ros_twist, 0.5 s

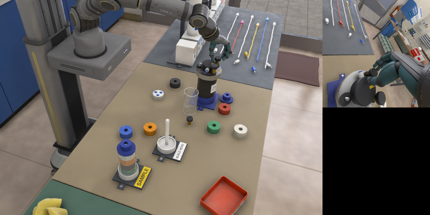R 629 32 200, -1 -1 -100, 80 60 -1, 31, tips 13 18 104, 17 62 105, 3 60 105. Base. Camera 777 -1001 830, -26 70 -66, 93 36 1

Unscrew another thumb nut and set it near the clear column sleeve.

twist: {linear: {x: 0.001, y: -0.002, z: 0.001}, angular: {x: -0.01, y: 0.00, z: -2.04}}
gripper: {position: 0.032}
thumb: {thumb_x: 0.000, thumb_y: 0.000, thumb_z: 0.000}
index: {index_x: 0.000, index_y: -0.002, index_z: 0.000}
middle: {middle_x: 0.000, middle_y: 0.000, middle_z: 0.000}
cmd_vel: {linear: {x: 0.000, y: 0.000}, angular: {z: 0.000}}
